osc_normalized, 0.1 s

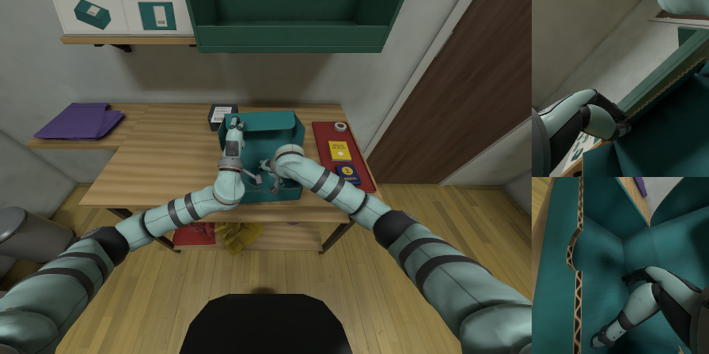R 557 -23 794, 15 -21 -97, 70 71 -5, 81, tips 13 -15 101, 18 94 102, 4 94 103. L 595 71 989, 98 -9 -18, -18 -1 -98, 1, tips 13 -34 103, 18 -46 107, 3 -49 106. Base. Head 0 43. Camera 163 0 1313, 60 0 -80, 0 -100 0

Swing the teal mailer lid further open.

[0.000, 0.000, 0.000, 0.000, 0.000, 0.000, -1.00, 0.000, 0.000, 0.000, 0.000, 0.000, 0.000, 0.000, 0.000, 0.000, -0.043, 0.000, 0.029, 0.003, 0.058, -0.007, 1.00, 0.002, 0.019, 0.009, 0.003, -0.030, 0.016, 0.002, -0.016, 0.006, 0.000, 0.000, 0.000, 0.000, 0.000]
